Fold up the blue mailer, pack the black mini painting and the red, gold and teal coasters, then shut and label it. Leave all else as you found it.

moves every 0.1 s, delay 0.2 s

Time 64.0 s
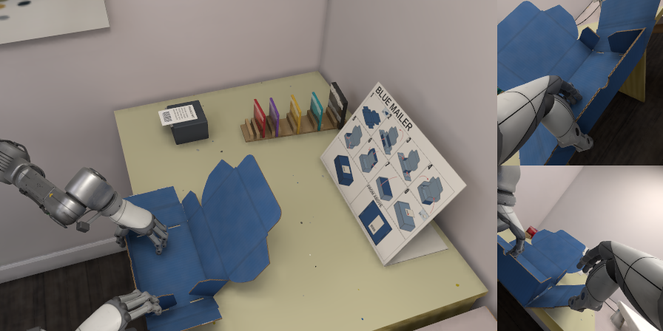C545 R443736376550576541559435548062t512512634i525590635m506590636r489590631e349726277 L430763439494600501400494505079t511497634i525401635m506401635r489400632e336731486

R498502522489499512500
R497503526488498514500
R496503527487498515500
R496503527486499516500
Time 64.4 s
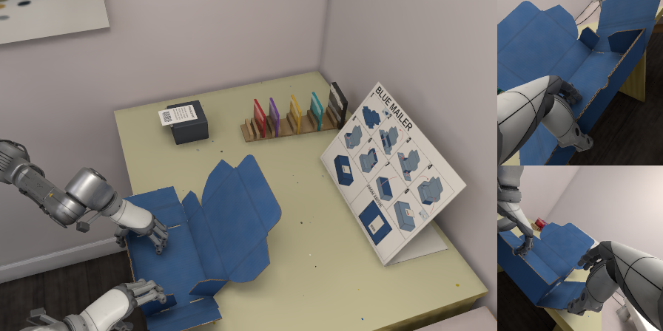C545 R442738384537588531567452556078t511504634i525599635m507599636r489599631e369723277 L430763439494600501400494505079t511497634i525401635m506401635r489400632e336730486

R496503527486499516500 Lm501495503
R497504528486498516500
R497504528487498515500
R497505527487499515500
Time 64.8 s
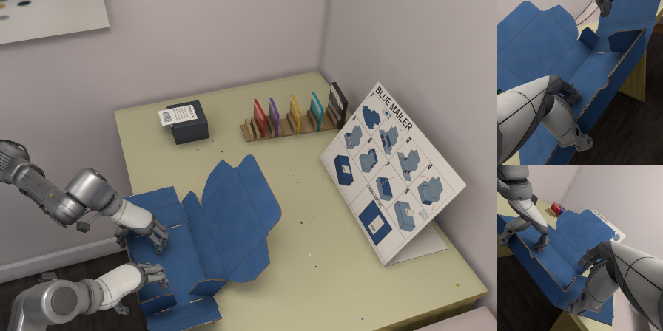C545 R440740394516598513574480564079t511504634i525599635m506599636r489599631e392722290 L430763439494600501400494505079t511497634i525401635m506401635r489400632e336731486

R497507525488499514500
R498513520490499511500
R500521514493499508500
R503528509
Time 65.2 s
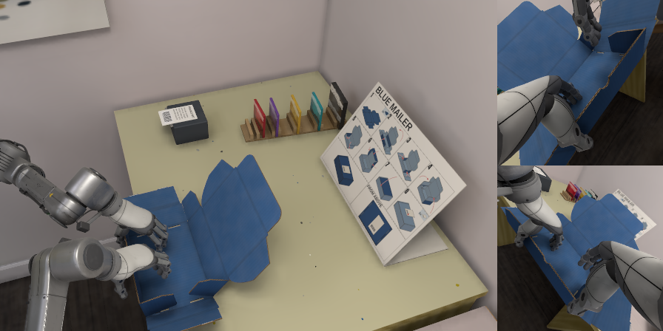C545 R438744404496600496574505567079t511504634i525599635m506599636r489599631e405721307 L430763439494600501400494505079t511497634i525401635m507402635r489400632e336731486

R506531505499500501500e496504502
R507530503
R508526502
R506522501
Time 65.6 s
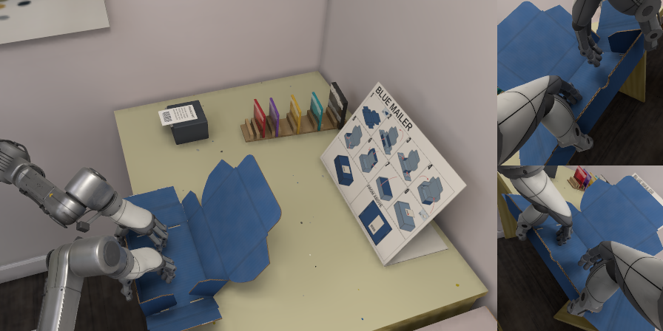C545 R440756406492599493574511567079t511504634i525599635m506599636r489599631e405723309 L430763439494600501400494505079t511497634i525401635m507401635r489400632e336731486

R503518499 L497510500
R500514498 L497506500
R499512498 L497499499
R499512498 L496489498500501504500e509495505
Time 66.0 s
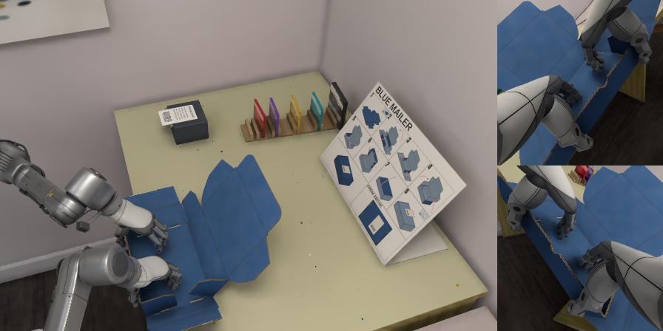C545 R442763407493600494574509567079t511503634i525599635m507598635r489599631e402724309 L430763439493600501400493505079t511496634i525401635m507400636r489400632e336731487

L495478497t500499500i500503500m500498499r500501500
Rt500500499 L494465497t501495500i500507500m499505498r500505500
Rm500503501 L492459498499500501500t501492500i500510500r500508500
Ri500502500m500504501 L492462503497498500500t502490500i500511500m500508499r500510500
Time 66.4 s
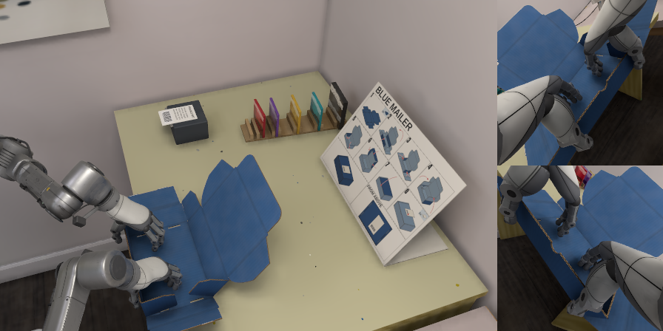C545 R442763407495600496574506567078t511503634i525597635m507597635r489599631e401725308 L428754438491600501401491506078t511495634i525404635m507398637r489402632e339729488

L492470510495495499500t502489500i500511500m500509499r500511500
L492484517494492498500t502490500i500511500m500511499r500511500
Ri500503500m500505501 L491495522492490497500t502491500i500511500m500511500r500511500
Rt500500501 L490501524491489496500t501491500i500504500m500511500r500511500
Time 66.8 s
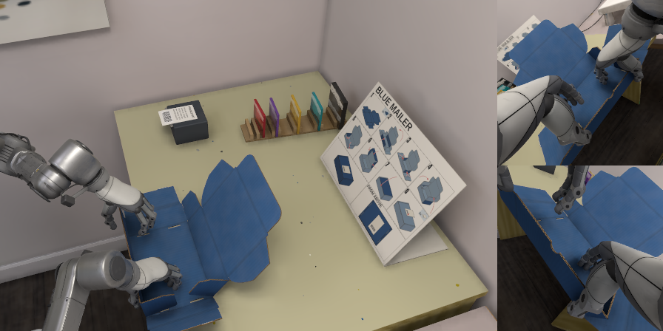C545 R442763407495600496574506567078t511503633i525597635m507597635r489599631e401725308 L424742442493600494400493500053t513483634i525418635m506409635r489415632e338728490

Rm500506502 L490502525490489496500t501492500i500504500m500511500r500506500
L490503525490488496500t500498500i500503500m500511500r500504500
Rm500506502 L490503525491488496500t500498500m500505500
Rt500501500i500503500 L490504524491489496500t500501500i500499500m500499500
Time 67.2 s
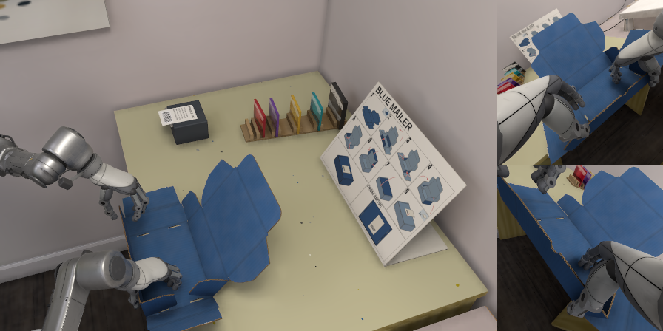C545 R442763407495600496574506567079t511502634i525598635m507597635r489599631e401725308 L421742451500598479401497485034t515474634i525424635m506422635r489425632e323730492

Rt500502500 L491505522491489496500t501491498i499504499m500501499
Rm500507502 L493512518493491496500t500499500i500501500m500502500
Ri500504500 L495517513495493497500t500497500i500501500m500501500
L497513506t500489498i499506499m500504500
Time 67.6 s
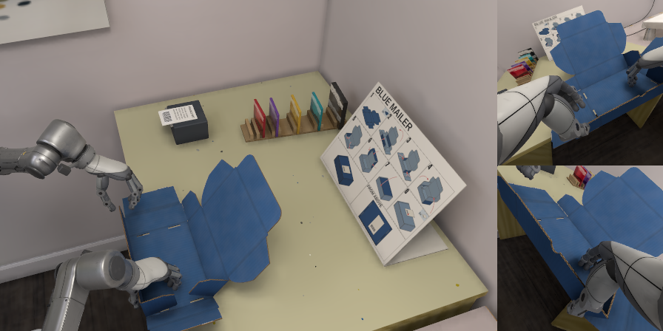C545 R442763407496600496574506567078t511503634i525598635m506597635r489599631e401725308 L417745460509594468404500471027t515470633i525428635m506425635r489426632e310732490

Rm500508502 Lt500501500i500499500m500499500
Lt499503501m500501501
R499511498 L501500500i501496501m500499500
hold
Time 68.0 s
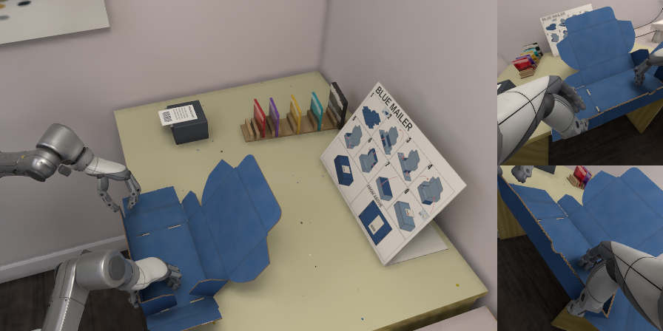C545 R442763407496600496574506567078t511504634i525598635m506597635r489599631e401725308 L416748462512593466405500468026t515469633i525428635m506426635r489426632e306733489

Rm500509502 Lt500501500
hold
Ri501504500 L501500501
hold
Rm500510502
Rt500499500i501505500
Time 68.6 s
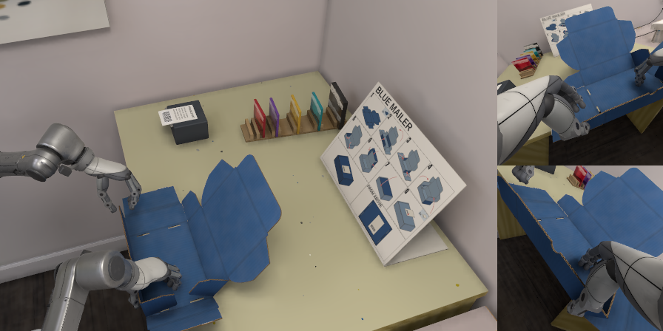C545 R442763407496600496574506567078t511504634i525598636m507598635r489599631e401725308 L417748462512594467405500468030t515472634i525426635m506426635r489426632e306732489

hold
L502506501
Rm500510502 L505518502
L511522504499499500500e501501498
Rt500501500m500511502 L518517506497499499500
L525509506495500498500
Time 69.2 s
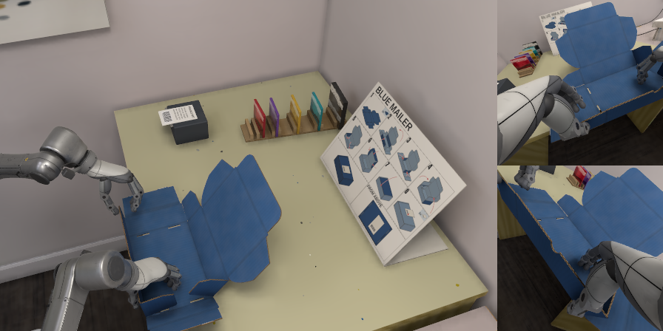C545 R442763406496600496574506567079t511503634i525599636m507598635r489599631e401725308 L419754463512593466406500467030t515472634i525426635m506426635r489426632e306733488

Ri500504499 L529504503492500497500
L530502498489500496500
L528502491487500495500
Ri500498500m500512502 L523501483486500494500t501497499
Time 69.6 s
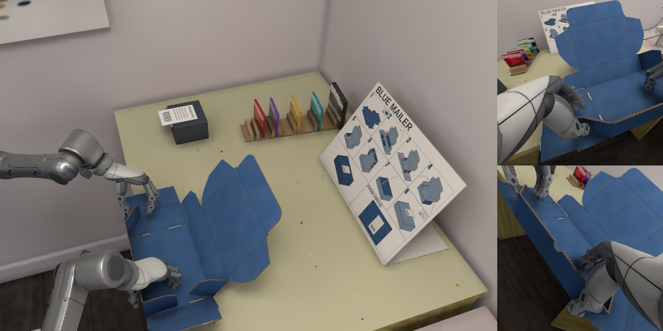C545 R442763407496600496574506567080t511504634i525601636m506598635r489599631e401725308 L428756464514590458405500467032t514474634i525426635m506426635r489426632e312733489

Ri500496500 L517501477485499494500
Rm500513502 L510501474485499494500t501496499
Rm500514502 L502502473486499495500
L495502474488500496500t500498500
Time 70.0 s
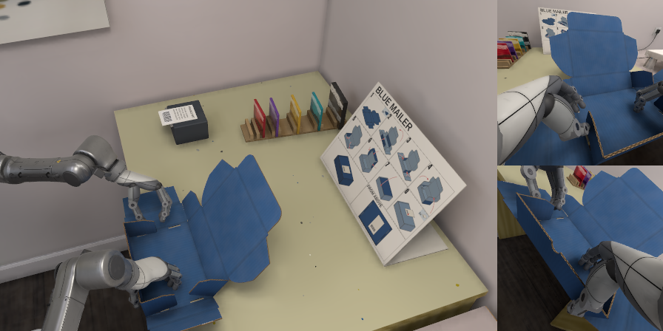C545 R442763407496600495574506567079t511504634i525600635m506597635r489599631e401725308 L437756456520578440405500467030t515472634i525426635m506426635r489426632e317734485

L491501477491500497500t500500501
Rt500499500m500514502 L490501482494500498500
L492501487
Rm500515502 L494501491498500499500t500502500
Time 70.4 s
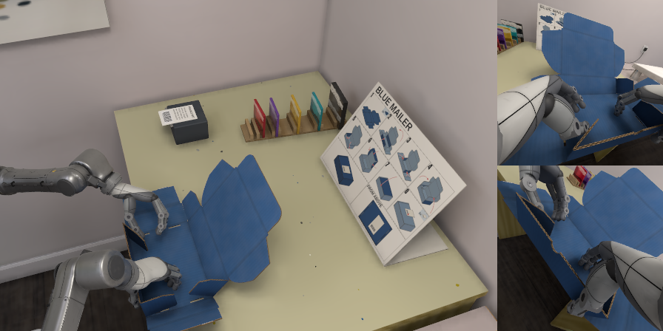C545 R442763407496600496574506567079t511503634i525599635m506598635r489599631e401725308 L435756444525566429405500467028t515470634i525426635m506426635r489426632e311738477

hold
Rt500502500 L499500498t499503500
Lt499505501
hold
